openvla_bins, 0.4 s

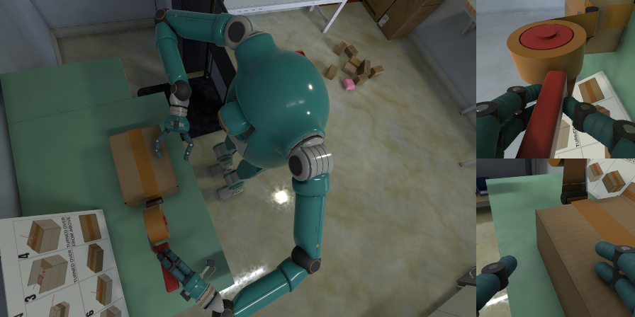R -242 -13 830, -17 97 15, -94 -12 -31, 80, tips 0 -49 146, 12 48 146, -12 48 146. L -215 288 658, -76 -64 14, -23 46 86, 15, tips 0 13 143, 12 -19 148, -12 -19 148. Base. Camera 931, 21 -33 -92

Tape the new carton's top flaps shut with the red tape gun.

128 128 128 128 128 128 156 128 128 128 128 128 128 128 127 129 117 118 128 126 125 128 0 128 128 129 128 128 128 128 128 128 128 128 128
